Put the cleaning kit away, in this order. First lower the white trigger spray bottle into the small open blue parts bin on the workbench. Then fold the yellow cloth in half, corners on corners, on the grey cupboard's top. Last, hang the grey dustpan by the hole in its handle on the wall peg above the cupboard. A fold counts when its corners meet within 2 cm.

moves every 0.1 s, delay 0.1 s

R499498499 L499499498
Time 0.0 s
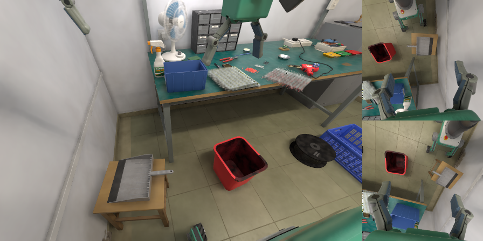C544 R532534335500600500406500467116e610478303 L442518320500600500406500467116e415459239

B500495501
B502482503
R501499499 B504465506
B505452509
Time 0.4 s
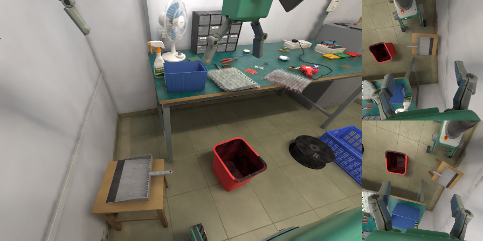C544 R532533335501600501406501467116e614478305 L443519320501600500406501467116e419459241

L512498504 B505449509
B504455508
B503471505
B501489503
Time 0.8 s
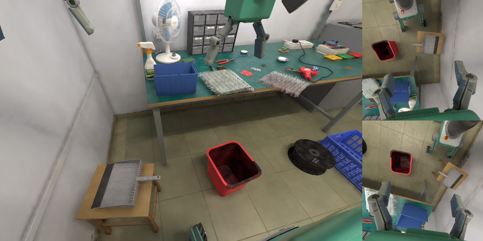C544 R533535335499600500406499467116e609479302 L443518320499600499406499467116e413459239

B501498507
B502495517
B504485530
B506475541
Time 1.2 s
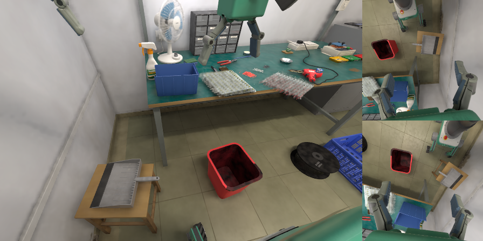C544 R530533334501600501406502467116e610477304 L440519319501600500406501467116e415459239

R512502503 B508467551
B509462560
B510460568
B512459574
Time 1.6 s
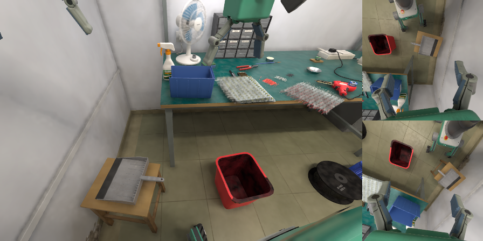C544 R533534335500600500406500467116e612479304 L443518320500600500406500467116e416459240

B513458579
B514456583
B514455584
B515453584
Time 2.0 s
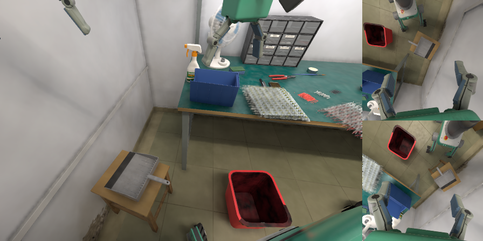C544 R532534335500600500406500467116e611478303 L442518320500600500406500467116e415459239

B514453583
B513456579
B512459574
B511463567
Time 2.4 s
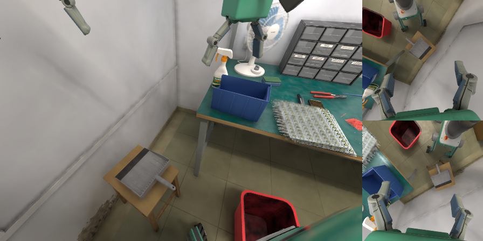C544 R532534335500600500406500467116e610478303 L442518320500600500406500467116e414459239

B509467559
B508472550
B506478539
B504484529
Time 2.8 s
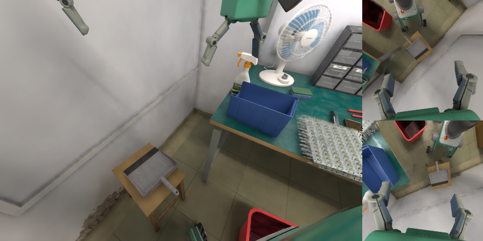C544 R531534335500600500406500467116e609478303 L442518320500600500406500467116e414459238

B502491517
hold
hold
hold
